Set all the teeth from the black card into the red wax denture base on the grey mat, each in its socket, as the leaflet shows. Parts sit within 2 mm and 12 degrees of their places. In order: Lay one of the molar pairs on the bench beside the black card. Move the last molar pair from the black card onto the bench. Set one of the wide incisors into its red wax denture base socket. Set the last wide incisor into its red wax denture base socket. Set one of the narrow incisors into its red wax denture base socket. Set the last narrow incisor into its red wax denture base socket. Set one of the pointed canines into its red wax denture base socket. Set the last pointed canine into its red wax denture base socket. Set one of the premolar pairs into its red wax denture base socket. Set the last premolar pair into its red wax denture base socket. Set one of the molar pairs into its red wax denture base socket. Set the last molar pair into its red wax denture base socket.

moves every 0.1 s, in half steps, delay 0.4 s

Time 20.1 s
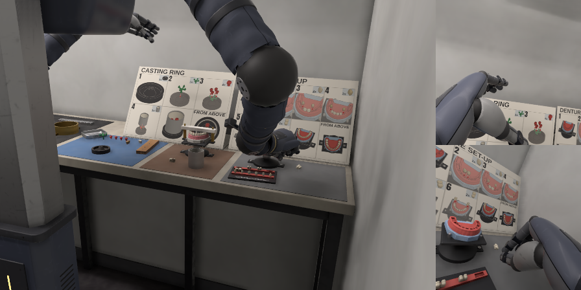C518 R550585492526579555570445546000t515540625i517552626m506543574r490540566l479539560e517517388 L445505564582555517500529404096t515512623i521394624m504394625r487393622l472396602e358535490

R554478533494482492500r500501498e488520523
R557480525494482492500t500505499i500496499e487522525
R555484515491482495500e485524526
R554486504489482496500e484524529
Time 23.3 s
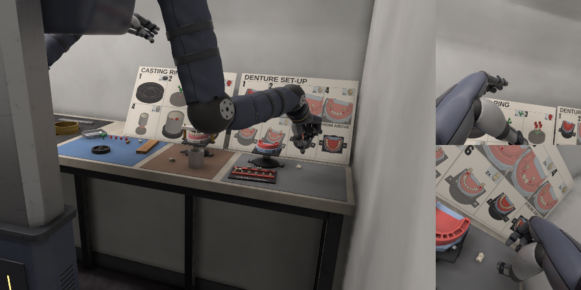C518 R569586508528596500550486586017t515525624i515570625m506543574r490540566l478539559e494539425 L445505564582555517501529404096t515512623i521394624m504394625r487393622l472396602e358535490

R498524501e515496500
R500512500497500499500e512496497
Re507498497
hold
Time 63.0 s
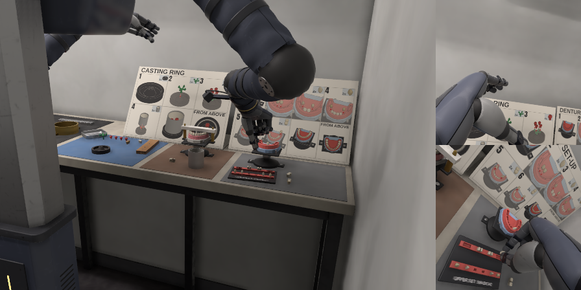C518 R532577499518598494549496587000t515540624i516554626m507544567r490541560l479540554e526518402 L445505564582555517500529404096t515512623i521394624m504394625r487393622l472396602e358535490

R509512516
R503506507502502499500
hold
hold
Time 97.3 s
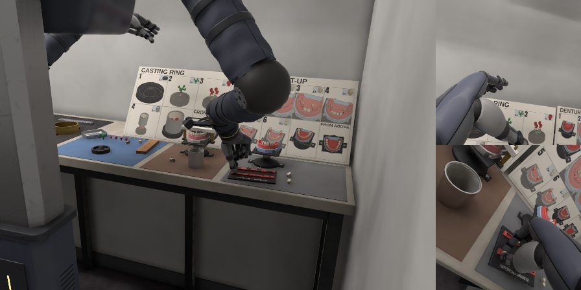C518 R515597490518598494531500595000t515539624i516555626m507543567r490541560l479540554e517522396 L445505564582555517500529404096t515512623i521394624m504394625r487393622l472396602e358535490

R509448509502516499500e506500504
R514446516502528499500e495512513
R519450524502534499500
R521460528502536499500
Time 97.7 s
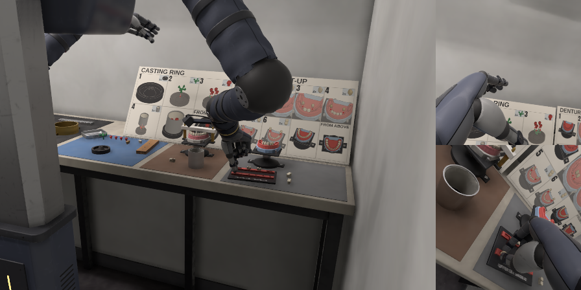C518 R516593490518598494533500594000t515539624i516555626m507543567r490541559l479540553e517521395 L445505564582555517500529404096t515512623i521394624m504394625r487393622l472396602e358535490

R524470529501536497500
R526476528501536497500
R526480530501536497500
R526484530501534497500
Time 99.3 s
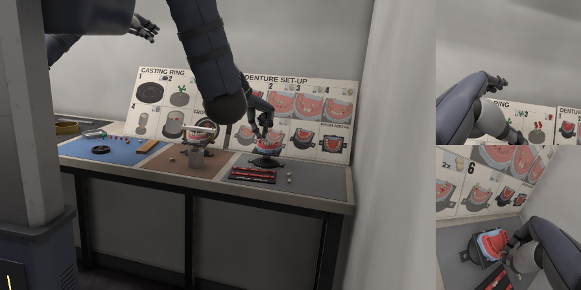C518 R537578515512598484595494532000t515539624i516555626m507543567r490541559l479540553e503537434 L445505564582555517500529404096t515512623i521394624m504394625r487393622l472396602e358535490

R499504498500502500500
R498506496500504500500
R498508496
R499508498
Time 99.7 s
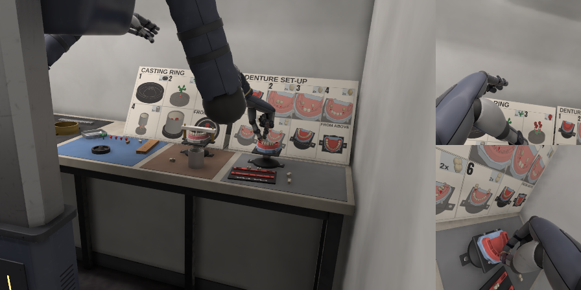C518 R537578515512598484595494531000t515539624i516555626m507543567r490541559l479540553e503537434 L445505564582555517500529404096t515512623i521394624m504394625r487393622l472396602e358535490

R500508500
R500508500
R500508500
R500506500
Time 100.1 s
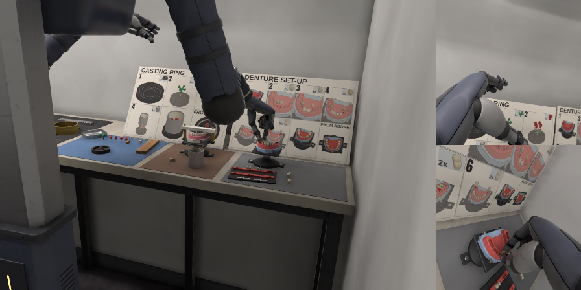C518 R537580515511598484595494530000t515539624i516555626m507543567r490541559l479540553e502537434 L445505564582555517500529404096t515512623i521394624m504394625r487393622l472396602e358535490

hold
hold
Rt501504499i501495499m500501499r500501500
Rt500501500i500498500m500500499r500501500
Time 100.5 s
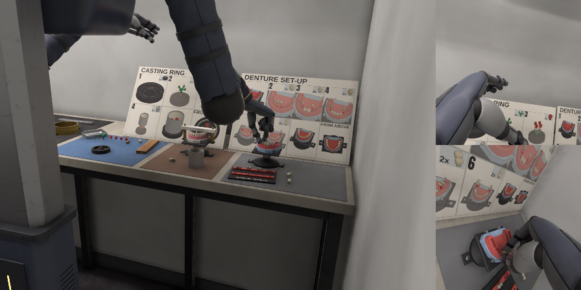C518 R537581515511598484595494530000t515539624i516555626m507543567r490541559l479540553e502537434 L445505564582555517500529404096t515512623i521394624m504394625r487393622l472396602e358535490

Rt500499500i500501500m500499500r500499500
Rt500498500i500502500m500499501r500499500
Rt500497499i500504499
Rt500496500i499505500
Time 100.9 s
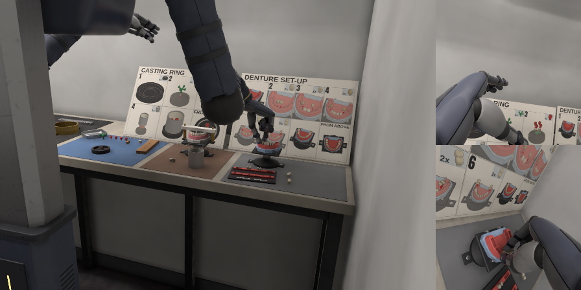C518 R537581515511598484595494530000t515539624i516555626m507544567r490542559l479540553e502537434 L445505564582555517500529404096t515512623i521394624m504394625r487393622l472396602e358535490

Rt500493500i499508500m500500502r500500502l500499502
Rt500494500m500499503r500500504l501498503
Rt500495500m500499503
Rm500499503r500500504l501499503
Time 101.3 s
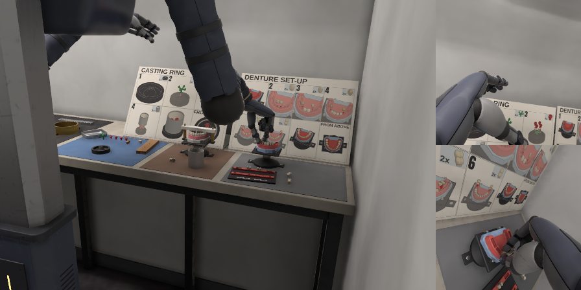C518 R537581515511598484595494530000t515536624i516558625m507543567r490541559l479540553e502537434 L445505564582555517500529404096t515512623i521394624m504394625r487393622l472396602e358535490

Rm500500502l500500502
Rm500500502
R500498500m500501502r499500502l500500501
R500488500l500500501
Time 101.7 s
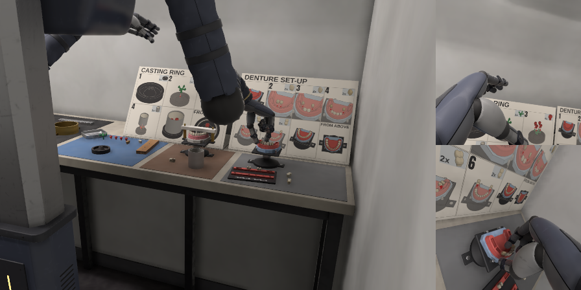C518 R537581515511598484595494530009t515529624i515564626m507542571r491540564l479538557e502537434 L445505564582555517500529404096t515512623i521394624m504394625r487393622l472396602e358535490

R498478496r500500501
R497472484500494500500m499501501l500501501
R495474469501484502500
R495486463503474503500
R494500461504468505500
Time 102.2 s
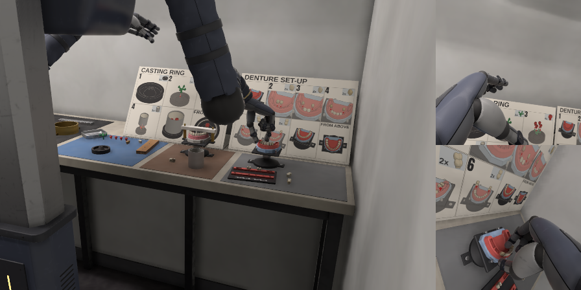C518 R537579515511598484595494530010t515529624i515565626m507543574r490540566l479538559e502537434 L445505564582555517500529404096t515512623i521394624m504394625r487393622l472396602e358535490

R495508463505464507500e532476420
R495512469505462507500
R496516476505464507500
R497518477505464507500
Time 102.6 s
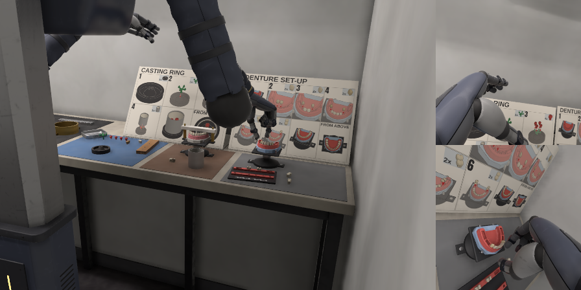C518 R536576507512599488589495546010t515529624i515565626m506543574r490540566l479539560e506535420 L445505564582555517500529404096t515512623i521394624m504394625r487393622l472396602e358535490

R499520478503464507500
R498524481503464507500
R499526483503464507500
R500528485503462507500
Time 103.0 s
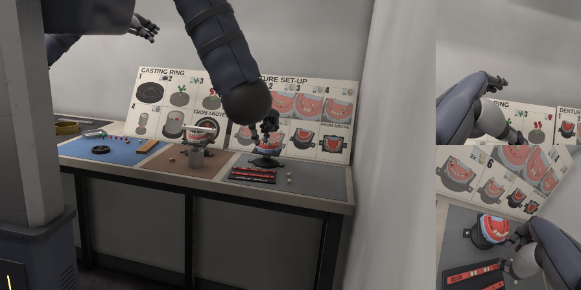C518 R535579502510599495572496569010t515529624i515565626m506543574r490540566l479539560e513528406 L445505564582555517500529404096t515512623i521394624m504394625r487393622l472396602e358535490

R499530487501462508500
R500534489501464508500
R501538493501472506500
R500536496500480504500
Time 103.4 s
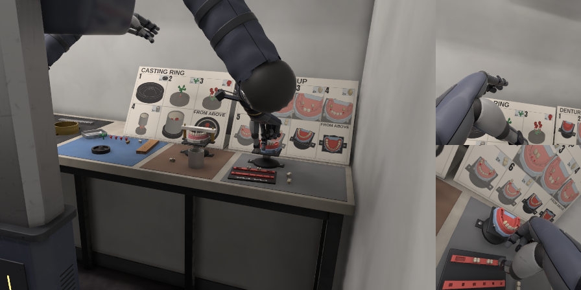C518 R535585498506600499549498587010t515529624i515565626m506543574r490540566l479539560e522519398 L445505564582555517500529404096t515512623i521394624m504394625r487393622l472396602e358535490

R498524496
R499512498501496502500
hold
hold
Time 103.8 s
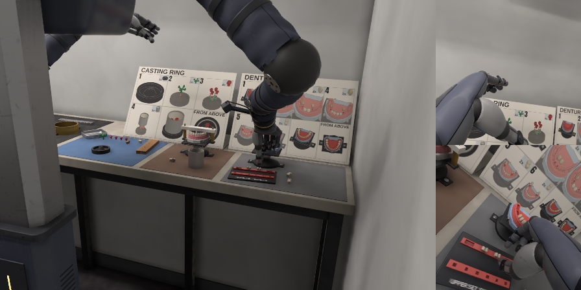C518 R534593497501600500529500596010t515529624i515565626m506543574r490540566l479539560e530513399 L445505564582555517500529404096t515512623i521394624m504394625r487393622l472396602e358535490

hold
R500508500
R498516501
R498516501
R500512500
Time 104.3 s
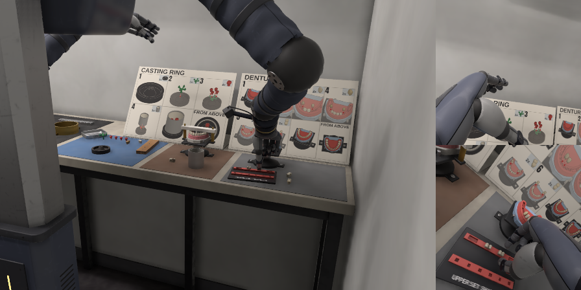C518 R534594496500600500527500596010t515529624i515565626m506543574r490540566l479539560e530513400 L445505564582555517500529404096t515512623i521394624m504394625r487393622l472396602e358535490

R500506500
hold
hold
Rt500503501i500495500
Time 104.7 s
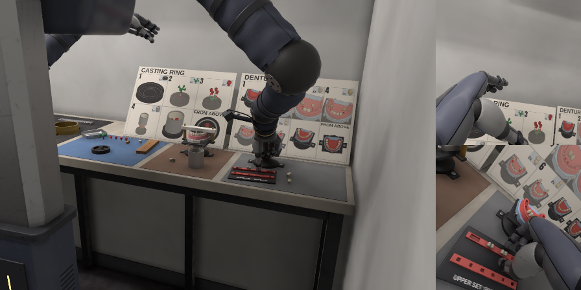C518 R534597496500600500527500596010t515529624i515565626m506543574r490540566l479539560e529514401 L445505564582555517500529404096t515512623i521394624m504394625r487393622l472396602e358535490

Rt500504501i500494500
Rt500505500i500493500
Rt500506500i501493500
Rt500506500
Rt500505500i500499499
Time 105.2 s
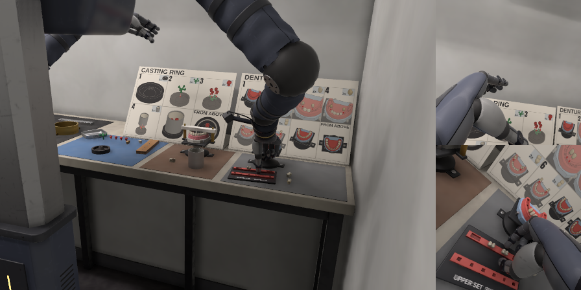C518 R534598497500600500527500596008t515530625i515563626m506543574r490540566l479539560e529515401 L445505564582555517500529404096t515512623i521394624m504394625r487393622l472396602e358535490

Rt500506500
Rt500504498i501492498
Rt501508497i502487497m500500497r500500497l500500497
hold
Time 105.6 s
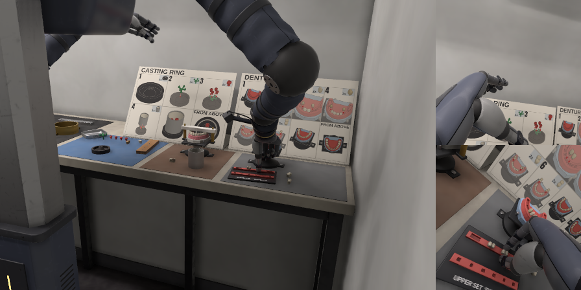C518 R534597497500600500527500596000t515536625i516558627m506543574r490540566l479539560e529515401 L445505564582555517500529404096t515512623i521394624m504394625r487393622l472396602e358535490

Ri502489497m501500497l501500497
Rm501500497r500500497l501501498
R499500498m500500497l501501498
R499496498m500500497r500500497l500500498
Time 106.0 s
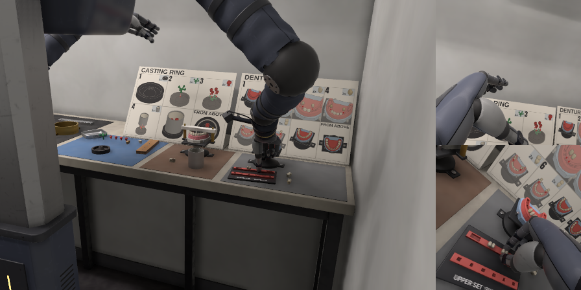C518 R534597497500600500527500596000t515538624i516556626m506544573r490540565l479539558e529515401 L445505564582555517500529404096t515512623i521394624m504394625r487393622l472396602e358535490

R499492498m500500497r500500497l500500498
R500486500500498500500
R502470504500492500500m500500497r499501498l500501498
R502454505500486500500
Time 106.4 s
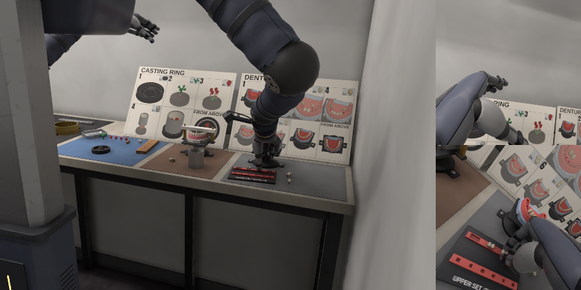C518 R534597497500600500527500596000t515538624i516556626m506544569r490540561l479540555e529514400 L445505564582555517500529404096t515512623i521394624m504394625r487393622l472396602e358535490

R505452507500476500500
R506458508501466502500m500501499r500501499
R509462511501462502500
R510468513498462501500
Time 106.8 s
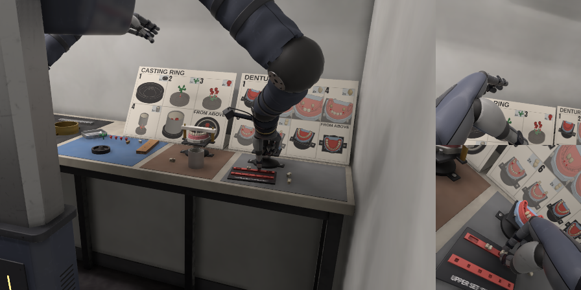C518 R535592497501600500523500597000t515537625i516555626m507544566r490541559l479541553e534509400 L445505564582555517500529404096t515512623i521394624m504394625r487393622l472396602e358535490

R513472514498462501500
R515474515500462500500
R519476518500464500500
R516480521501462502500
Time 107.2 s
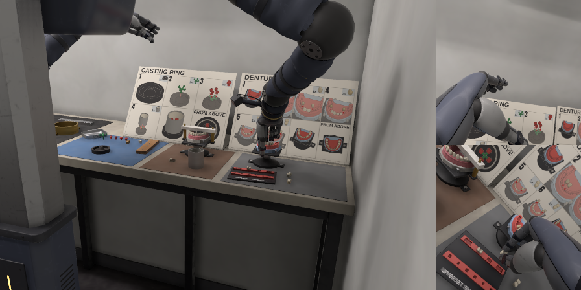C518 R536583499500600500498500600000t515537625i516555626m506545564r490542558l479541552e547493408 L445505564582555517500529404096t515512623i521394624m504394625r487393622l472396602e358535490

R515484524501462502500
R518488525501462502500
R522490530500462500500
R524496533500462500500
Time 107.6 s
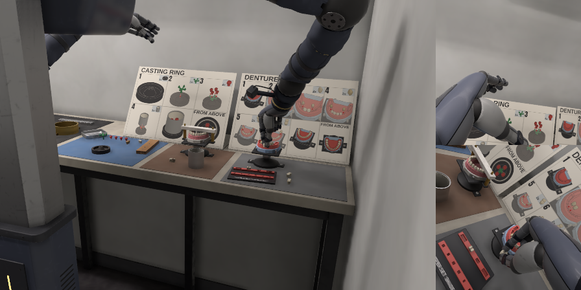C518 R540578503501600500470501595000t515537625i516555626m506545564r490542558l479541552e551486415 L445505564582555517501529404096t515512623i521394624m504394625r487393622l472396602e358535490

R521508532500470500500
R518516527500478500500
R514512516500488500500
R506506508
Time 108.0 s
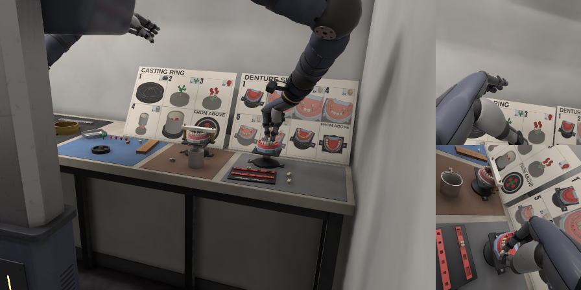C518 R544575509500600500444500583000t515537625i516555626m506545564r490542558l479541552e549494422 L445505564582555517500529404096t515512623i521394624m504394625r487393622l472396602e358535490

hold
hold
hold
hold
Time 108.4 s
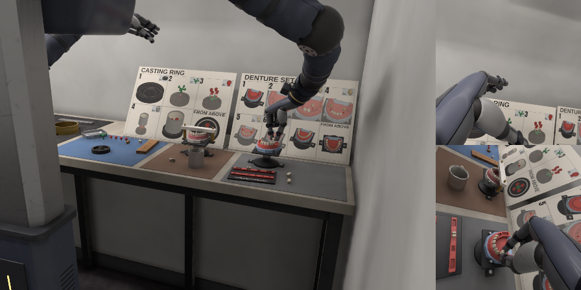C518 R547578514499600500433500574000t515537625i516555626m506545564r490542558l479541552e547499429 L445505564582555517500529404096t515512623i521394624m504394625r487393622l472396602e358535490

R502502499507502506500
R504504500510504513500
R504504500512504517500
R504504500511504515500
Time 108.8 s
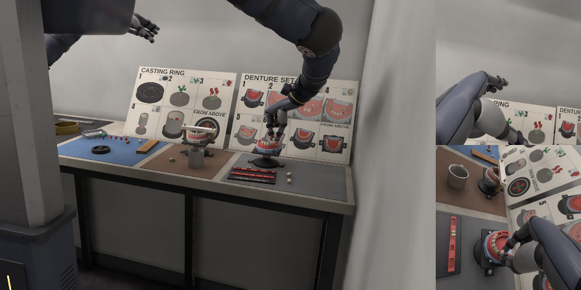C518 R547578514499600501433499574000t515537625i516555626m506545564r490542558l479541552e547499429 L445505564582555517500529404096t515512623i521394624m504394625r487393622l472396602e358535490

R502508499506504508500
R500510500t502508498i501492497
R500506500
R500506500
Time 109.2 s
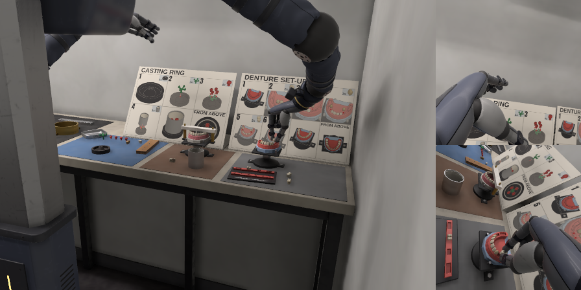C518 R548579514489599508436486576000t515537625i516555626m506545564r490542558l479541552e545502428 L445505564582555517500529404096t515512623i521394624m504394625r487393622l472396602e358535490

R500506500
R500506500
hold
hold
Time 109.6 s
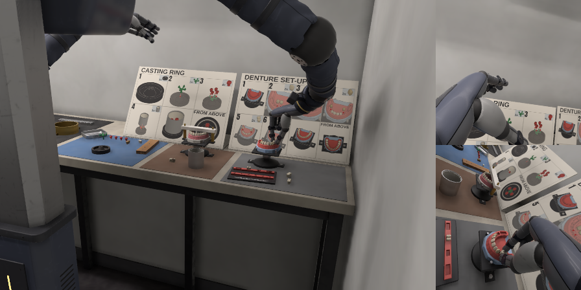C518 R548581514488599509437485576000t515537625i516555626m506545564r490542558l479541552e544504428 L445505564582555517500529404096t515512623i521394624m504394625r487393622l472396602e358535490

Rt501506498i501494498
Rt500502499i500498499
Rt500499500i500501500
Rt500498500i500502500
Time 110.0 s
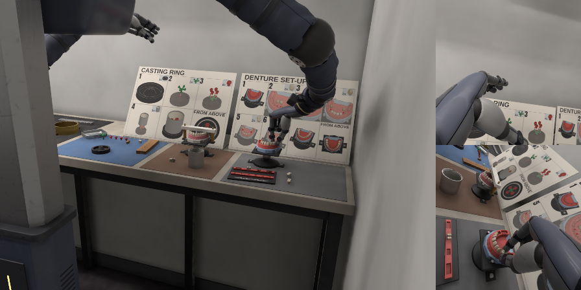C518 R548581514488599509437485576000t515537625i516555626m507545564r490542558l479541552e543504428 L445505564582555517500529404096t515512623i521394624m504394625r487393622l472396602e358535490

Rt500497500i500503500
Rt500495500i499504500
Rt500491500i499508500m500500502r500500503l500499502
Rt500494500m500497505r500500504l501498503
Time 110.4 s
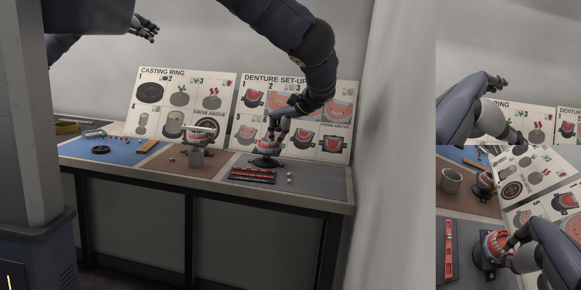C518 R548581514488599509437485576000t515536625i516557626m507545564r490542558l479541552e544504428 L445505564582555517500529404096t515512623i521394624m504394625r487393622l472396602e358535490

Rt500497500m500498505r500499503l500499505
Rm500500503r500500502
Rt500501500m500500502r500500502l500500503
Rm500500502r500500502
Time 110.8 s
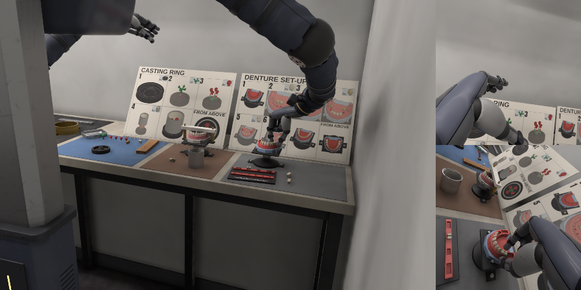C518 R548582514488599509437485576010t515528625i515563626m507544567r490542560l479540554e543504428 L445505564582555517500529404096t515512623i521394624m504394625r487393622l472396602e358535490

Rm500499503r500500502l500500502
Rm500500502r500500502
R500498500m500500502r500500502l501500501
R500488500
R497476497m500501502r500499501
R486472489500506500500r500499501
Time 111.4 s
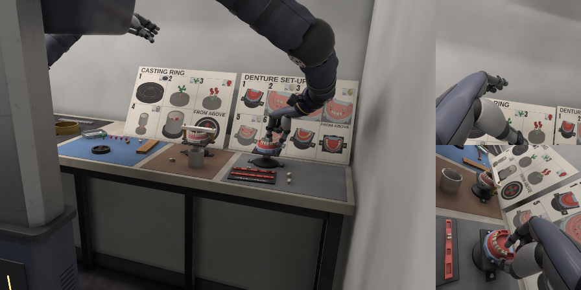C518 R548582514488599509437485576010t515529625i515565626m507542572r490541564l478539559e543504428 L445505564582555517500529404096t515512623i521394624m504394625r487393622l472396602e358535490

R473474479499514498500
R464484472498524496500
R461496471497532497500e518450452
R462504473497536497500
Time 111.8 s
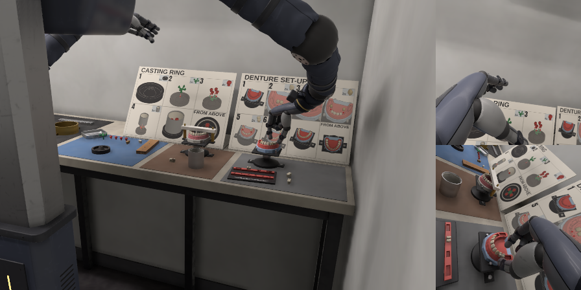C518 R547577513488599509438485577010t515529625i515565626m507543574r490541566l479539560e545501425 L445505564582555517500529404096t515512623i521394624m504394625r487393622l472396602e358535490

R468508477497536497500
R475510483497530497500
R482508488497524499500
R483508490497522499500
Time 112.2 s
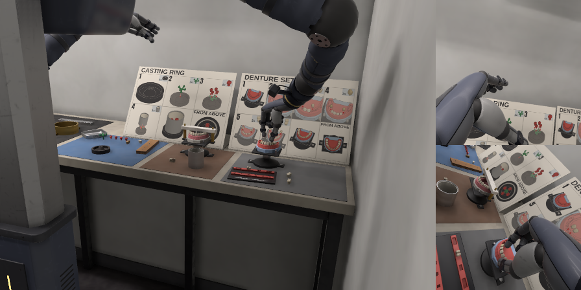C518 R539576507493599509457489589010t515529625i515565626m507543574r490540566l479539560e549491415 L445504564582555517500529404096t515512623i521394624m504394625r487393622l472396602e358535490

R482510488496524500500e494510485
R480512489496524500500e480536470
R482516488497526499500e468554462
R484520488497530497500e457564458
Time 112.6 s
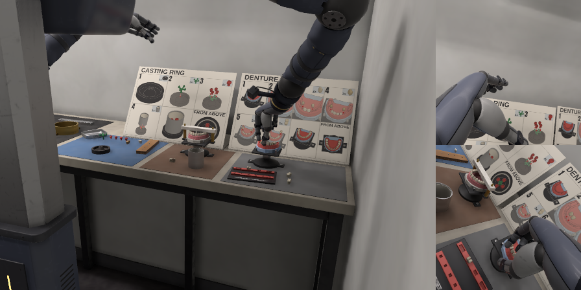C518 R534578504497600508475492597010t515529625i515565626m507543574r490540566l479539560e551485414 L445505564582555517500529404096t515512623i521394624m504394625r487393622l472396602e358535490

R483526486495536498500e446574458
R484532488495538498500
R484538489495536498500
R488542492495530498500
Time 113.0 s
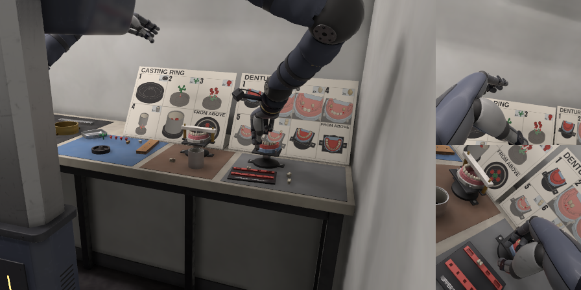C518 R530581501498600505495495600010t515529625i515565626m507543574r490540566l479539560e545496406 L445504564582555517500529404096t515512623i521394624m504394625r487393622l472396602e358535490

R494544496495522498500
R496532500497512499500
R498516501
hold
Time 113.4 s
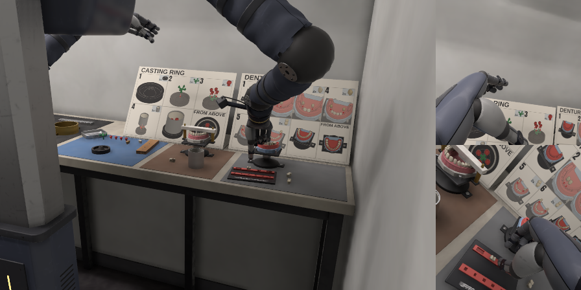C518 R527591498500600501524499597010t515529625i515565626m507543574r490540566l479539560e531512400 L445505564582555517500529404096t515512623i521394624m504394625r487393622l472396602e358535490

hold
R499500498
hold
hold
